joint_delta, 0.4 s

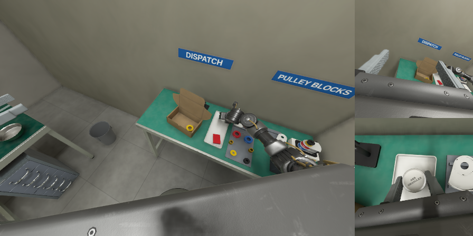R joints 17 35 -22 82 -25 -53 -112, 598 -430 60, 56 -18 -81, -31 -95 0, 50. L joints -16 54 53 128 -53 18 -92, 439 420 517, 77 -63 -7, -62 -77 16, 110. Torso joints 896. Base. Head -9 54. Camera 123 -12 783, 58 -9 -81, -15 -99 0

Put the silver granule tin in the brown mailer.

R437481436695600280597497 L500500499499500500499500 B500500500
